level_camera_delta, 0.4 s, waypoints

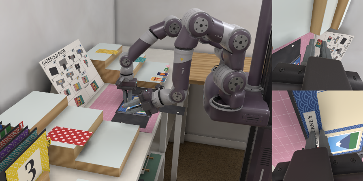R -29 698 1406, 5 100 -1, 97 -5 -24, 12. L -24 584 1109, -88 43 22, -41 -90 10, 17. Base. Camera 713, 1 41 91, 100 -2 0

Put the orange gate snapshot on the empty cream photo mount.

R500504500500500499501 L500500500500500499500 B500500500
